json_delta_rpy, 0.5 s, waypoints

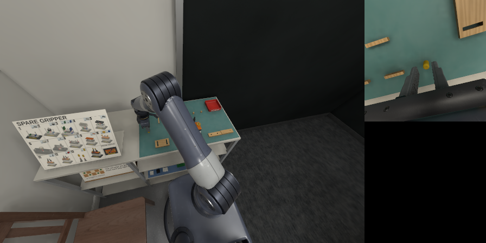R 527 261 57, 0 0 -100, -100 1 0, 28. Base. Head -13 52. Camera 15 152 732, 60 -15 -79, -23 -97 1

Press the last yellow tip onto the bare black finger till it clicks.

{"arm": {"position": {"x": -1.1, "y": 2.5, "z": -29.0}}, "base": {"forward": 0.1, "left": 0.2, "turn_left": 0.0}}
